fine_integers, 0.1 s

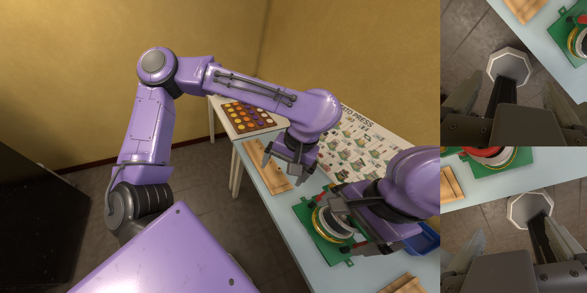R 371 -73 295, 0 0 -100, -50 -87 0, 94. L 401 98 295, 0 -1 -100, 17 -99 1, 94. Base. Head 45 48. Camera 105 58 670, 47 48 -74, 71 -70 0
37098,-7252,29536,30310,-8128,38,9400,40142,9790,29516,31239,2674,13,9400,0,0,0,7926,8386

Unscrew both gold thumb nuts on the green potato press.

37142,-7415,29533,30323,-8130,27,9400,40144,9692,29519,31254,2659,15,9400,5618,-297,-1147,7925,8386
